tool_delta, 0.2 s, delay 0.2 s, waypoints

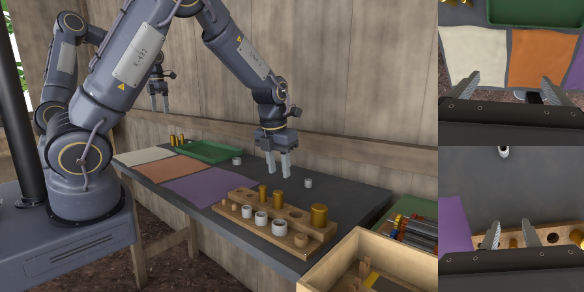R 152 260 669, 13 99 10, 62 0 -79, 39. L -271 125 1150, 0 100 0, 62 0 -79, 110. Base. Camera 359, -2 26 97, 100 6 0

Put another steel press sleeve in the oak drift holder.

R580499518500501500504 L500500500 B500500500
